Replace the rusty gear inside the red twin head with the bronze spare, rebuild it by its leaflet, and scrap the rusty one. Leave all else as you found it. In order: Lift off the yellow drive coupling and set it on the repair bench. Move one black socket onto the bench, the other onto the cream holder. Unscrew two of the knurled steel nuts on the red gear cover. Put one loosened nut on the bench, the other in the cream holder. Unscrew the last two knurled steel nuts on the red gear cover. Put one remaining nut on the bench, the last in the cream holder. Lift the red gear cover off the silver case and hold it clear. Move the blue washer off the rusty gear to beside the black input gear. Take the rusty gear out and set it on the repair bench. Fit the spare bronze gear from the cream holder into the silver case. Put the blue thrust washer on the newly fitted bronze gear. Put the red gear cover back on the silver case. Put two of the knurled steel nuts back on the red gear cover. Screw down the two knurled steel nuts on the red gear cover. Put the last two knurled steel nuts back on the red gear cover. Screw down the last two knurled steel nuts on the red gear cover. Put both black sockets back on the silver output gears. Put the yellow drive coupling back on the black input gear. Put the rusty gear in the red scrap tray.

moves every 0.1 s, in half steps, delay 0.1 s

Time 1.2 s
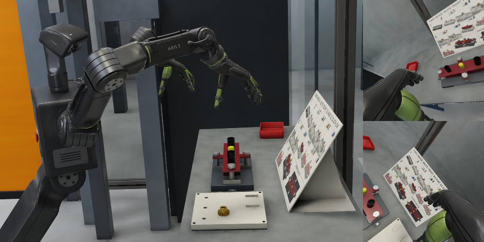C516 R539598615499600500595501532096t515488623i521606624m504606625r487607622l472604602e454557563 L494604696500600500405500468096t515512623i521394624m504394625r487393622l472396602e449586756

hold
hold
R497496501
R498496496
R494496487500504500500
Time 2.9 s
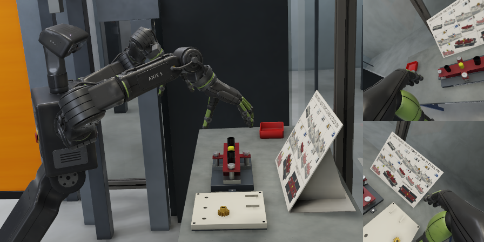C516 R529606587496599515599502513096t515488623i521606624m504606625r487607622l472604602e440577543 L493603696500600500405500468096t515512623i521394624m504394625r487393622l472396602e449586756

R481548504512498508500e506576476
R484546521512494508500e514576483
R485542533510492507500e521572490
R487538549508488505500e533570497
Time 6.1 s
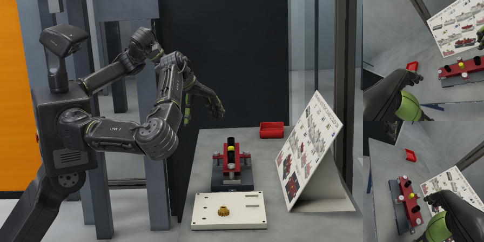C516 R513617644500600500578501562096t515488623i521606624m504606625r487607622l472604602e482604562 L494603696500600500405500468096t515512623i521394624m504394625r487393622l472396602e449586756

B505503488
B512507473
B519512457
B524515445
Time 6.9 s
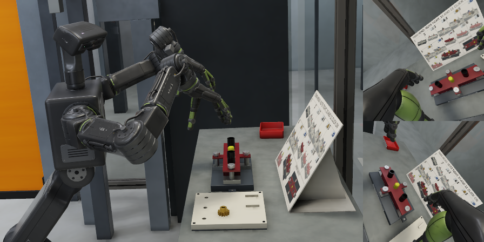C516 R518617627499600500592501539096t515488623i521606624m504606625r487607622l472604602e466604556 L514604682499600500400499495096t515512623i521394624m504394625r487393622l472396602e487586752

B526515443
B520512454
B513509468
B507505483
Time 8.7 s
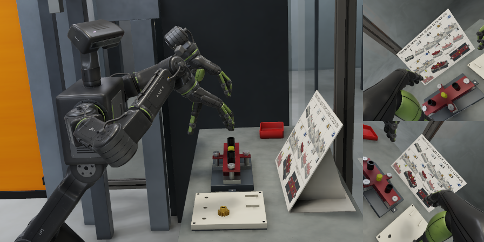C516 R519617616499600500597500524096t515488623i521606624m504606625r487604622l472604603e456604555 L523603672500600500401500511096t515512623i521394624m504394625r487393622l472396602e508586745

Rm502500500r503450448l507439468
Rl505462455
Rl501489465
Rl500500486
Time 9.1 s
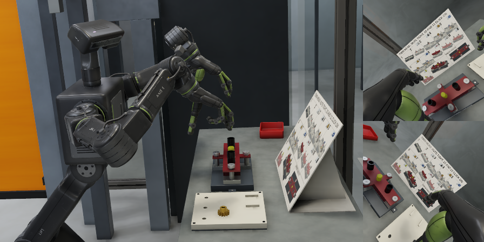C516 R519617616500600500597500524096t515488623i523606624m506606625r490540572l479537570e456604555 L523603672500600500401500511096t515512623i521394624m504394625r487393622l472396602e508586745

Rr500500495l501500495
Rl501501497
Rr500501497l500501497 Li501500500r500511501l500502501
Rl500501499 Li502500500m501500500r500542494l502524507
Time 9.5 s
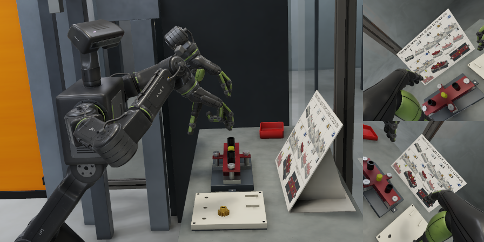C516 R519617616500600500597500524096t515488623i523606624m506606625r490540567l479538561e456604555 L523603672500600500401500511096t515512623i521394624m504394625r487393622l472396602e508586745

Li502500500m502500500r502563467l506554496
Lr503550448l507561468
Lr502523457l505538455
Ll501511465
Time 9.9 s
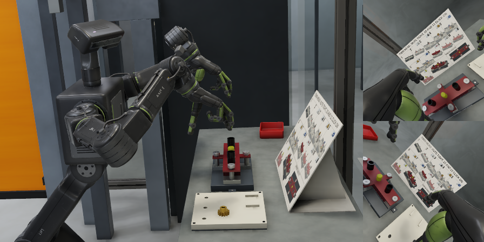C516 R519617616500600500597500524096t515488623i523606624m506606625r490541566l479539560e456604555 L523603672500600500401500511096t515512623i523395624m506394625r489457590l477451597e508586745

Ll500500486
Rt500501500i501499500m500499500 Lt500499500i501501500m500501500r500499495l500499494
R499500504500498500500t500512501i500485501m500488500 L501504503500502500500t500488501i500515501m500512500
R502502504500496500500i500485501 L503512502500504500500i500515501e500502512
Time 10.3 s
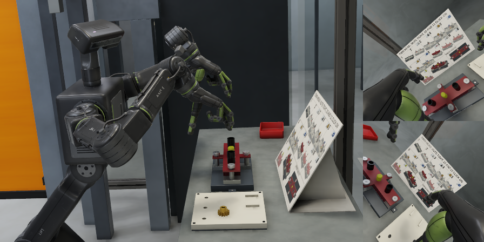C516 R519617616500600500597500524096t515488623i523605624m506606625r490541566l479539560e456604555 L523603672500600500401500511096t515512623i523395624m506394625r490461569l478462562e508586745

R504506505500494500500t500514501i500487500m500488500 L506520502500508500500t500486501i500513500m500512500e497498519
R506510506500490500500t500510500i500489500m500488500 L508526503500512500500t500488500i500511500m500512500e495498526
R507512507500488500500t500510500i500488500m500488500 L511536502500514500500t500487500i500512500m500512500e496502528
R509514508500486500500t500511500i500488500m500488500 L515542503498516499500t500488500i500512500m500512500e499514528
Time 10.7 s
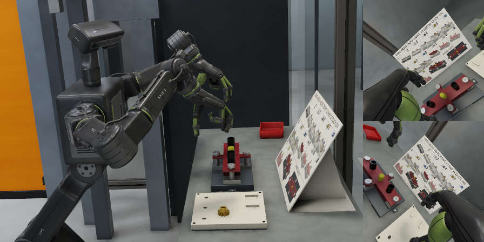C516 R520619617499600500596501529070t515504625i523587625m506591625r490541566l479539560e456605555 L525608672499600501401499517069t515496625i523413625m506410625r490460566l478461560e507586748

R511516509498484499500t500511500i500489500m500488500 L518548502498518499500t500489500i500512500m500512500e504530524
R511518509498482499500t500511500i500495500m500489500 L518552502500520500500t500490500i500505500m500512500
R511518509501482498500t500508500i500496500m500495500 L518552502500522500500t500492500i500505500m500505500
R511520509501482498500t500503500m500497500 L517552499498522499500t500498500m500505500
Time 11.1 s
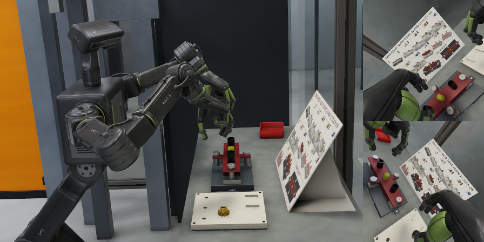C516 R522623618499600499591501540042t515517625i523573625m506575625r490541566l479539560e457607555 L529619672500600500404500530040t515481624i523427625m506426625r490460566l478461560e508591753

R512520510500482500500t500499500i500499500 L517552499498520499500t500497500
R512518510500480500500t501508498i500495499m500494498r500500498l500500499 L518552502500520500500t501491498i500505499m500507498r500500499l501500499e504554512
R512516508500482500500t500502500i500499500m500499500r500500499 L518550502500518500500t500499500i500501500m500501500r501500500l501500500e502548516
R509514508501486498500t500510498i500496499m500496499r500500498l500500498 L516546501498518499500t500501500r501500500
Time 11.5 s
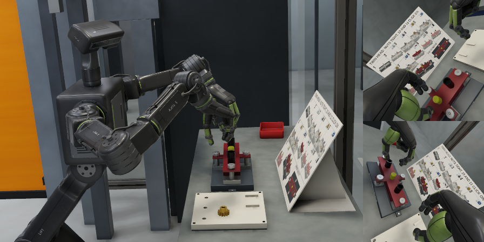C516 R525627620499600500585500553035t515521624i523571625m506571625r490541566l479539560e459610556 L533631671500600501411500545029t515476624i523431625m506431625r490460566l479461560e508602757

R507514507501488498500t499498501i500502501m500502501r500500501l500500501 L513540502498516499500r500500501
R506510506500488500500l500500501 L511532502500512500500i500499500r499500500
R503506507500490500500t500495501 L506524502500510500500
R502504504498494499500i500501500 L503518502
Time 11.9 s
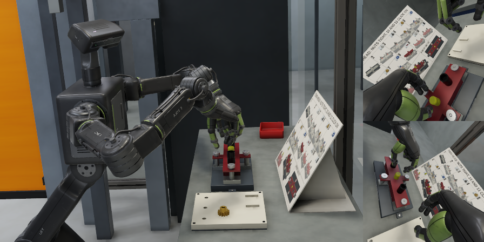C516 R528631621500600500579500562031t515525624i523570626m506570625r490540566l479539560e460612557 L537640671500600500416500555030t515476624i523431625m506431625r490460566l479461560e508608760

R501502503 L503508502498504499500
L501500503
L498498503500500500500
hold
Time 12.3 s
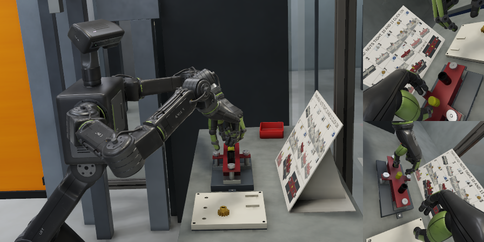C516 R528632621500600500577500564034t515522624i524571626m506571625r490540566l479539560e460612557 L538643671500600500419500558031t515476624i523430625m506431625r490460566l479461560e508610761

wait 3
L498496503
hold
hold
L496500502
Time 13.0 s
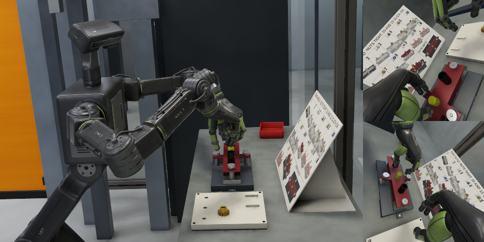C516 R528632621500600500577500564034t515522624i524571626m506571625r490540566l479539560e460612557 L538642671500600500418500558031t515476624i523430625m506431625r490460566l479461560e508610761

L498512503
L499528504
L499536504
L501534503
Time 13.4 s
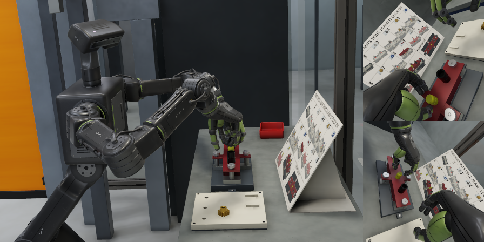C516 R528632621500600500577500564034t515522624i524571626m506571625r490540566l479539560e460612557 L538647671500600500418500558031t515476624i523430625m506431625r490460566l479461560e508612761

L499526502499500502500
L499518502
hold
L498502503
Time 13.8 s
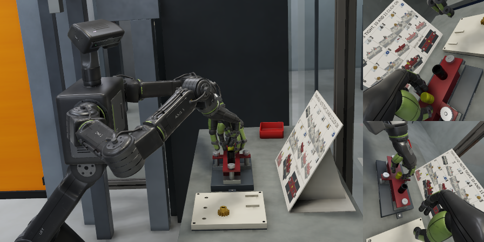C516 R528632621500600500577500564034t515522624i524571626m506571625r490540566l479539560e460612557 L538652671499600500418500558031t515476624i523430625m506431625r490460566l479461560e507616762

hold
Lt500489500i500511500m500510500
L497496501t500492499i500503500m500504499r500500499l500500499
Lt500497500i500503500m500504500r501500500
Lt500497500m500504500
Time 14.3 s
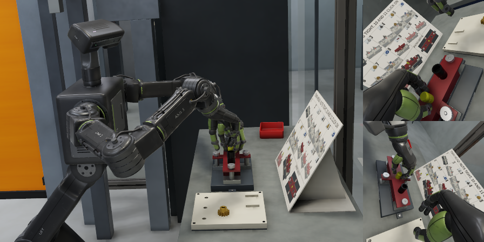C516 R528632621500600500577500564034t515522624i524571626m506571625r490540566l479539560e460612557 L538653671499600500418500558018t515469624i524436626m506437625r490460566l479461560e507616762

Lt501493499i499506499m500504499
Lt502480493i499512496m500510495r499500497l500499498
Lt503473488i498516494m500513493l501500497
Lt502479492i498512496m500509496l501500497
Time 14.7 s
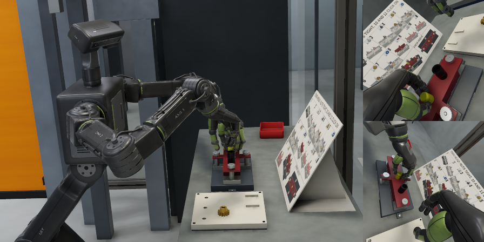C516 R528632621500600500577500564034t515522624i524571626m506571625r490540566l479539560e460612557 L538652671499600500418500558014t515467624i524437625m506439625r491460565l479461559e507616762

Lt502479492i498513496m499510496r500500497l501499498
Ll501500498
Lr500500497l500500498
hold
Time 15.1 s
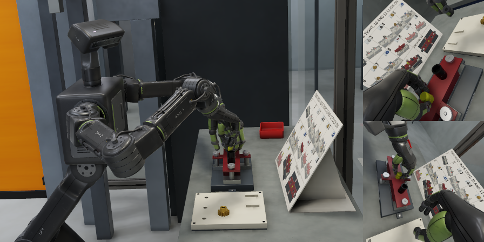C516 R528632621500600500577500564034t515522624i524571626m506571625r490540566l479539560e460612557 L538652671499600500418500558013t515467624i524438625m505440624r490460561l479460555e507616762

Lr500499497l500500498
hold
hold
L498490503r500499498l500499499
L498484503
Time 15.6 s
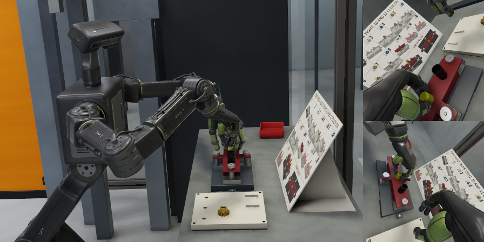C516 R528632621500600500577500564034t515522624i524571626m506571625r490540566l479539560e460612557 L538652671499600500418500558013t515467624i525438625m505440624r490459558l479460553e507616762

L499478502t502477491i497514495l500499499
L499472502t503474489i497516494m500511495r500499499l500499499
L497464501t503471486i496518493m500512494
L496466502t504469486i496519493m500513494r499499499l500499499
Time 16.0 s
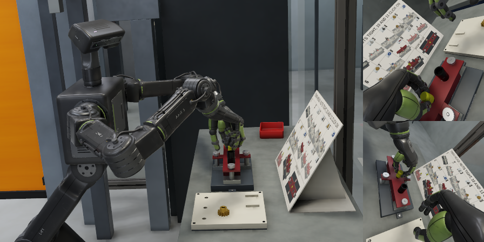C516 R528632621500600500577500564034t515522624i524571626m506571625r490540566l479539560e460612557 L539648671500600500418500558012t515466623i525437625m505441624r490458556l478459551e507614761

L498484503t503477491i497515495m500509496r499499499
L501496503t502480492i498514495m501508497
hold
hold
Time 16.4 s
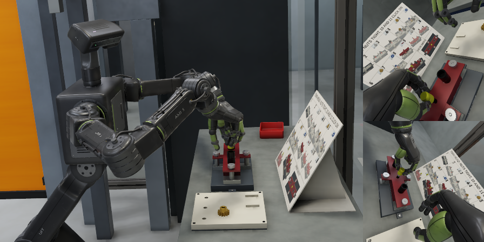C516 R528632621500600500577500564034t515522624i524571626m506571625r490540566l479539560e460612557 L538645671500600500418500558012t515466623i525437625m506440625r490457556l478458551e508612761

L497478505t502481493m500507497
L498460513500498500500t502484494i497512496m500506497e499474504
L507456540501494498500t501485495i497511497m500505498e490472527
L514464569500494500500t501487496i497510497e480482549
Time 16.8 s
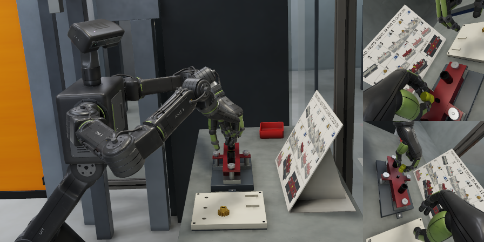C516 R528632621500600500577500564034t515522624i524571626m506571625r490540566l479539560e460612557 L539640673500600500418500557013t515467623i525437625m506440625r490457556l478458551e508610762

L520478590500494500500t501488496m500504499
L523488601500494500500i498509497
L521500602500494500500t501488496m500503499
L521500602500496500500
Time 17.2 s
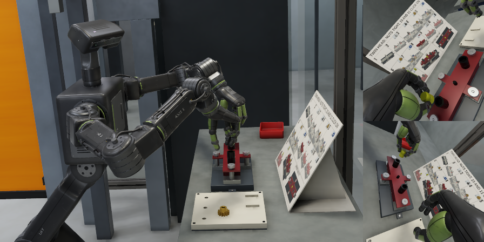C516 R528632621500600500577500564034t515522624i524571626m506571625r490540566l479539560e460612557 L544636693500600500415500553013t515467624i524437626m506440625r490457556l478458551e501608775

L521498602500496500500t501489497
L523498601500494500500
L523498601502494501500
L523500601502494501500e455496547
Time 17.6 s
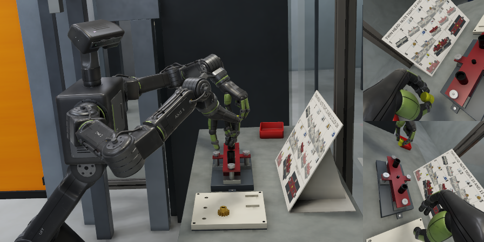C516 R528632621500600500577500564034t515522624i524571626m506571625r490540566l479539560e460612557 L549636716500600500413500549014t515467624i524438625m506440625r490457556l478458551e491610789

L520510597501494498500
L519524591501494498500
L512556565500494500500
L506584538500496500500
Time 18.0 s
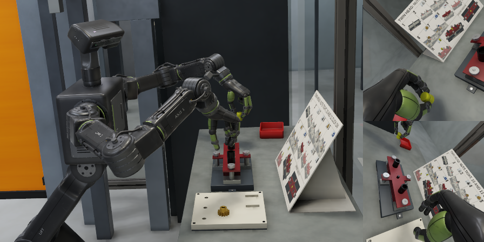C516 R528632622500600500577500564034t515522624i524571626m506571625r490540566l479539560e460612557 L554641736500600500411500545014t515467624i524438625m506440625r490457556l478458551e480611799

L502596516t502489497i498508497m500502499
L498594503501498498500
L497580498500496500500
L497560498
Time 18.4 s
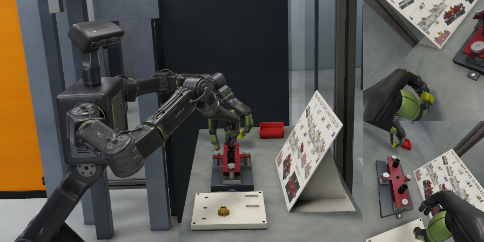C516 R528632622500600500577500564034t515522624i524571626m506571625r490540566l479539560e460612557 L555662739500600500410500544014t516467624i524437625m506440625r490457556l478458551e476618801

L496540499
L497524501
L498510499
Lt501492497i499507498
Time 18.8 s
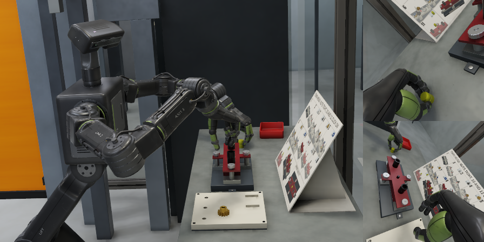C516 R528632622500600500577500564034t515522624i524571626m506571625r490540566l479539560e460612557 L554670739500600500410500543014t516467624i524437625m506440625r490457556l478458551e476621801

Lt500497499i500502499m500501500
Lt500501500i500499500m500499500
Lt500503500i500496500m500496500
Lt500505500i500495500m500494500
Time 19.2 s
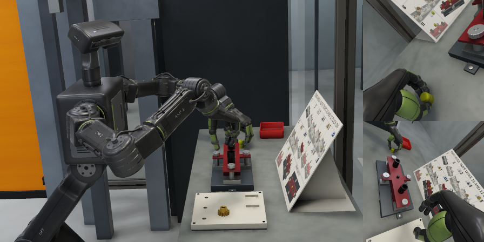C516 R528632621500600500577500564034t515522624i524571626m506571625r490540566l479539560e460612557 L555670739500600500410500543016t516469624i524436625m506439625r490457556l478458551e476621801

Lt500507500i500493500m500491500r500502504l501502504
Li500496500r500501503l500501503
Lr500502507l501502506
Lr500501504l500501503
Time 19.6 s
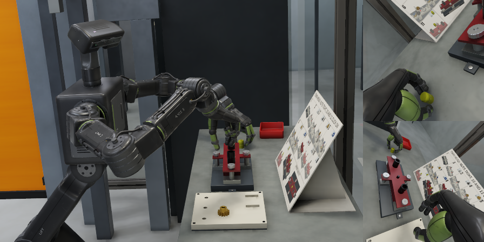C516 R528632622500600500577500564034t515522624i524571626m506571625r490540566l479539560e460612557 L554670739500600500410500543031t515476624i524430625m506430625r490459559l478460554e476621801

Ll500500503
Lr500500502l500500502
hold
Lr500500502
Lr500500502l501500501
Ll501500501
hold
L498498499r500500501
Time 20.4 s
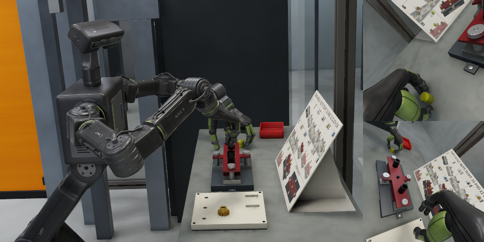C516 R528632622500600500577500564034t515522624i524571626m506571625r490540566l479539560e460612557 L555670739500600500410500543032t515476624i524430625m506430625r490460566l479461559e476621801

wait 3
R500500507t500499500i500501500m500501500 L498478499500502500500
R502502516 L498456499500506500500e501482503
R503502521 L498434499501510498500e504474501
R504504527 L497420501500512500500
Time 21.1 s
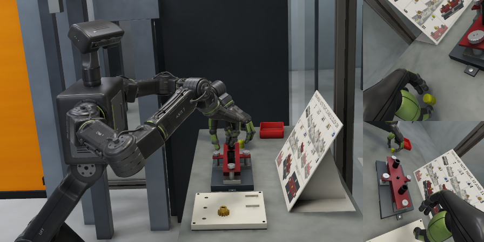C516 R529632623500600500577500564035t515522624i524572626m506572625r490540566l479539560e461612558 L555666739500600500410500544032t515476624i524430625m506430625r490460566l479461559e476619801

R505506532 L497406501500512500500
R508508536 L498404496500514500500
R509508542 L491414473500518500500
R509508544 L485430447500518500500t500502500i500498500m500498500
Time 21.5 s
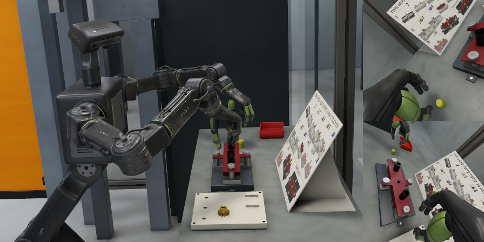C516 R530634630500600500577500564036t515522624i524572626m506572625r490540566l479539560e466613561 L554647739501600500415500553032t515476624i524430625m506430625r490460566l479461559e477614801

R510508547 L478458424500516500500
R510510547503500499500 L474484409500516500500e541490467
R508510546 L471498405500514500500e540492464
R508508543 L471498405500514500500
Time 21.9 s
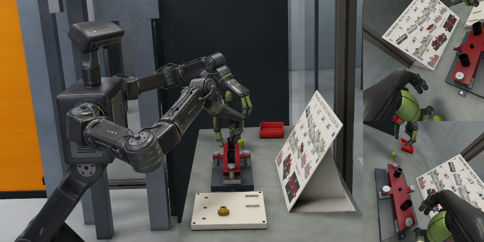C516 R533636640500600500577500564036t515522624i524572626m506572625r490540566l479539560e473614566 L550637723501600500423500564035t515478624i524428625m506428625r490460566l479461559e485611795

R508506539 L470498404500514500500
R508508536e522494521 L469498405500514500500
R505506529e518496519 L473498413500514500500
R502506523 L477498423498512499500
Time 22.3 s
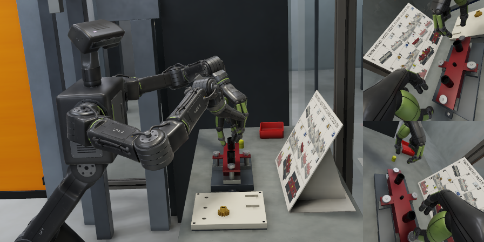C516 R535638649500600500577500564036t515522624i524572626m506572625r490540566l479539560e479614572 L544638702500600501430500572035t515478624i524428625m506428625r490460566l479461559e494610785

R501508513 L482504443498508499500
R500506507 L487506465500506500500
L491506485499504502500
R498500503
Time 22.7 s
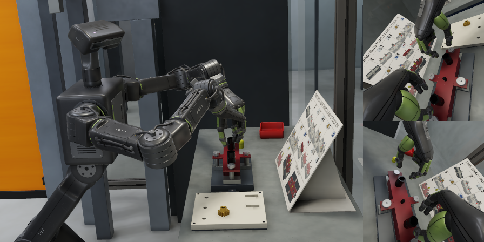C516 R536640653500600501577499564036t515522624i524572626m506572625r490540566l479539560e481615574 L540639689500600501436500577035t515478624i524428625m506428625r490460566l479461559e500611777

L499498502
hold
hold
hold
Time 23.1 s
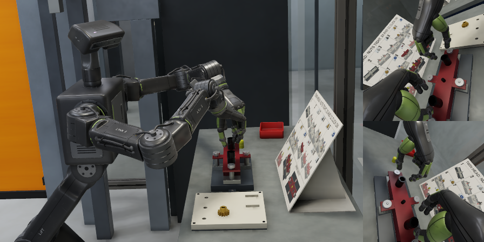C516 R536640653500600501577499564036t515522624i524572626m506572625r490540566l479539560e481615574 L540639689500600500436500577035t515478624i524428625m506428625r490460566l479461559e500611777

R497498498
R498498496
hold
hold
hold
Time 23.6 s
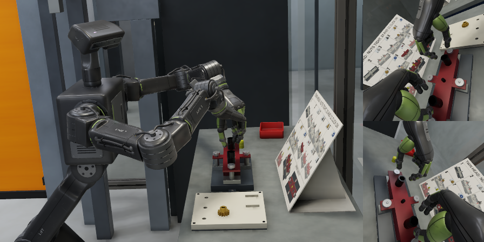C516 R536641653500600501577499564036t515522624i524572626m506572625r490540566l479539560e481615574 L540639689500600500436500577035t515478624i524428625m506428625r490460566l479461559e500611777

R497516501 L497516501
R497534501 L500534500e497512505
R499546502499500502500 L500544500
R501546503 L498544499
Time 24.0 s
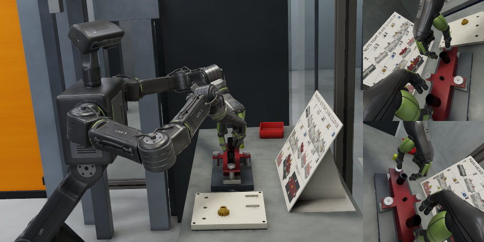C516 R536646653500600500577500564036t515522624i524572626m506572625r490540566l479539560e480617573 L541644689500600500436500577035t515478624i524428625m506428625r490460566l479461559e500613778

R499536502 L497534501
R497522501 L497522501
R497510501 L497510501
hold
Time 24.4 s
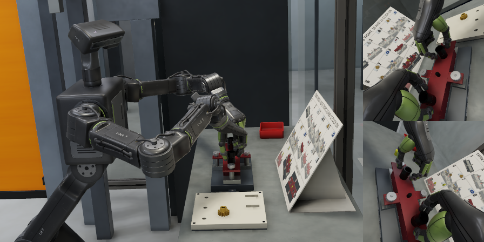C516 R537653653499600500577500564036t515522624i524572626m506572625r490540566l479539560e480621573 L541651689500600500436500577035t515478624i524428625m506428625r490460566l479461559e499616778

hold
R497496501t500506500i500493500m500494500 Lt500495500i499506500m500505500
Rt500504500i500497500m500498500 Lt500489500i499511500m500511500
Rt501515497i499492498m500493498r500500498l500500498 Lt500492500i500508500m500508500
Rt500504500i500494500m500495500r499500500l501500500 Lt500493498i500503499m500502499r500500499
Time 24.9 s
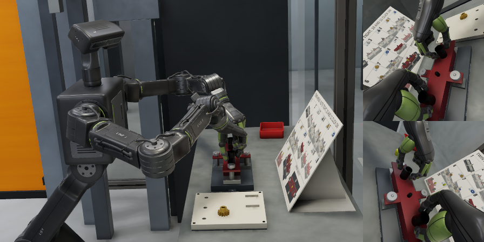C516 R536653653499600500577500564028t515525624i524568626m506568625r490540566l479539560e480621573 L541651689500600500436500577026t515474624i524433625m506433625r490460566l479461559e499617778

Rt500498500i500496500 Lt502482494i499508497m500505497r500500497l500500498
Ri500501500m500497501r500500501l500500501 Lt503470488i498514495m500511495
Rt501512497i499495498m500497498r500500499l500500499 Lt504471488i497516495m499512495r500500497l501500497
Rt502525492i498488496m500491495r500500497l500500497 Lt504470488i497518494m499513495r500500497
